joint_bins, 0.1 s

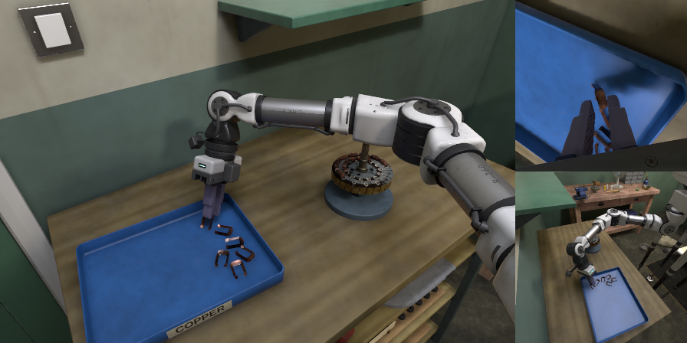R joints 19 92 -92 76 -63 84 10, 749 263 43, -31 30 -90, 64 -64 -43, 16. Torso joints 562. Base. Camera 202 284 522, 79 -18 -58, -26 -97 -5

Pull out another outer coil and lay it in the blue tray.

128 128 128 128 128 128 128 45 128 128 128 128
